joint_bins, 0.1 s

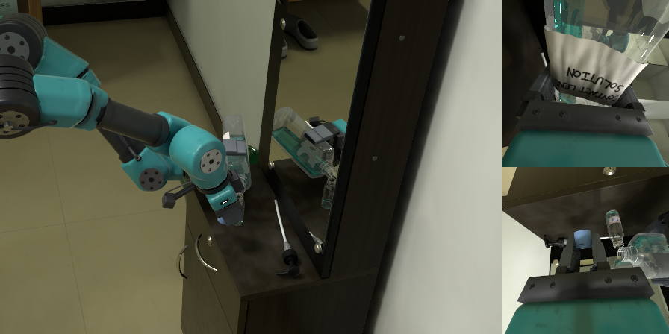R joints -9 84 48 -35 31 21, 893 -71 92, 40 8 -91, -20 98 0, 22. L joints -6 93 50 2 -51 -114, 932 73 98, 100 -9 0, 0 -5 100, 84. Camera 643 -1311 1254, 17 75 -63, 98 -16 8

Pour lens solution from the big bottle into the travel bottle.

128 128 128 128 128 128 44 128 128 128 128 128 128 213
